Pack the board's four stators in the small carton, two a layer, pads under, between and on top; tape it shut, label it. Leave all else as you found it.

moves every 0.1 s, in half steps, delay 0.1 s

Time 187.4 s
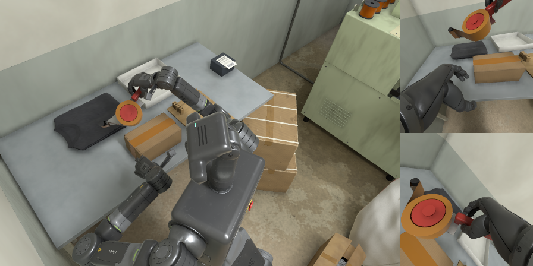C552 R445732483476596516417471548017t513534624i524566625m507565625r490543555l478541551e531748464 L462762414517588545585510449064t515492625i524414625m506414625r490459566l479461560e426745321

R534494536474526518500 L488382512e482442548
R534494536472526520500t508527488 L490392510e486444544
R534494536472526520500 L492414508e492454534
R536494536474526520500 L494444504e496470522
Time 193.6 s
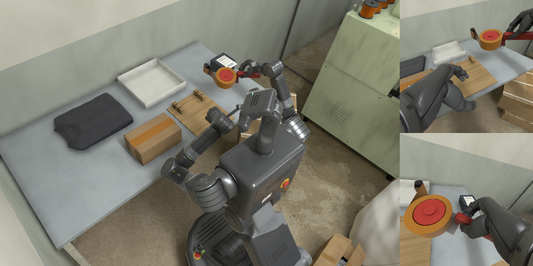C552 R568764556455588513485478597017t516534624i523566625m506565625r490543555l478541551e630787490 L537770480534588535558509419064t515492625i524414625m506414625r490459566l479461560e486786416

R500516496e504530514 L500520496e540558516
R500502496502500502500 Le534536510
hold
hold
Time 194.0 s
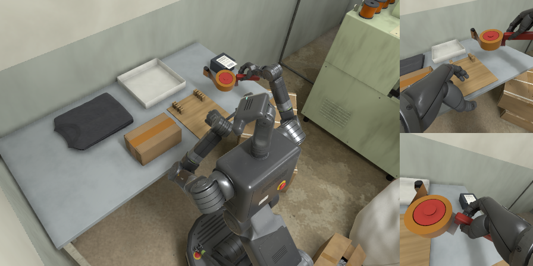C552 R569766556454588514485477596017t516534624i523566625m506565625r490543555l478541551e630790492 L537772480534588535558510419064t515492625i524414625m506414625r490459566l479461560e493794419

R500496496
hold
hold
R494498504498506504500
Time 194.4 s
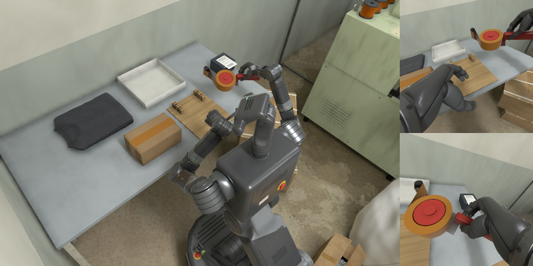C552 R569766556455588514485477596017t516534624i523566625m506565625r490543555l478541551e630790492 L537773480534588535558510419064t515492625i524414625m506414625r490459566l479461560e493794418

R484498514494516506500
R472498524492528506500
R466496532490536508500
R464498536490538508500
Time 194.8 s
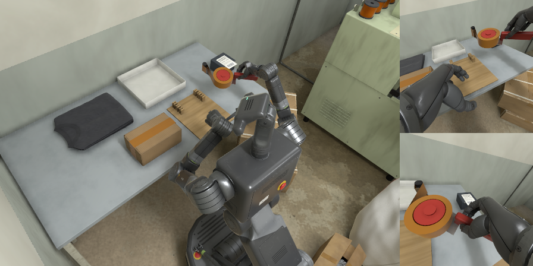C552 R564767561455587517502482598017t515534624i523566625m506565625r490543555l478541551e624789495 L537773480534588535558510419064t515492625i524414625m506414625r490459566l479461560e492794418

R462498538490540508500
R462498538490540508500
R462496536490540508500
R464496536490538508500
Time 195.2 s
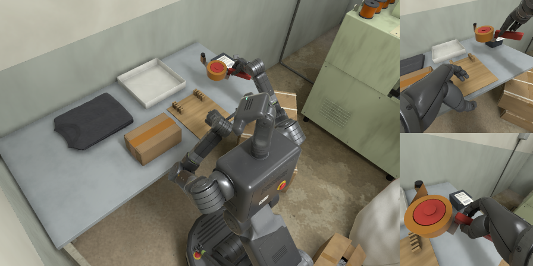C552 R557767569456587522530490595017t516534624i523567625m506565625r490543555l478541551e611786501 L537773480534588534558509419064t515492625i524414625m506414625r490459566l479461560e492794418

R464496536490538508500
R464500538490540508500
R464508538490540508500
R474534538490534508500
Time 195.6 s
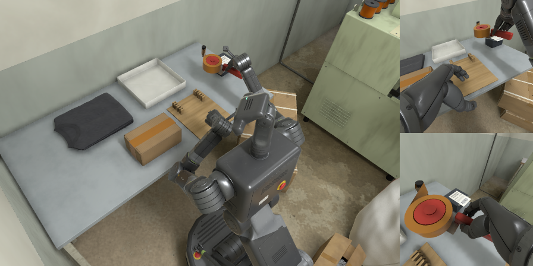C552 R549769577460587527554499584017t516534624i523567625m506565625r490543555l478541551e597781504 L537773480534588535558510419064t515492625i524414625m506414625r490459566l479461560e493794418

R488568538494528506500
R502582532496518504500
R508572520t504527488i499485495m500494498
R510544508502502502500
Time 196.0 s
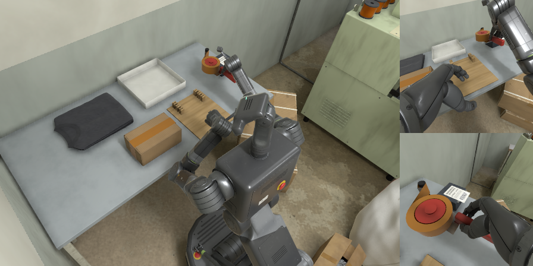C552 R548783584462588528565504576017t516534624i523567626m506565625r490543555l478541551e594784502 L537773480534588534558509419064t515492625i524414625m506414625r490459566l479461560e493794418

hold
R502498496
hold
hold
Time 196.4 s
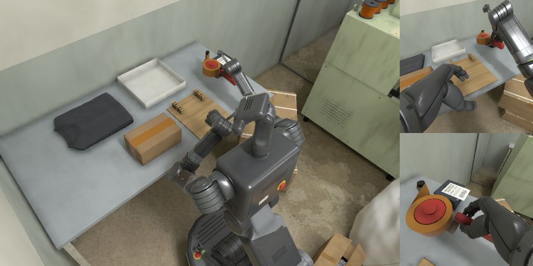C552 R549786585462588529565504576017t516534624i524567625m506565625r490543555l478542551e595786501 L537773480534588535558510419064t515492625i524414625m506414625r490459566l479461560e493794418

hold
hold
R500494498
R500494498504500502500
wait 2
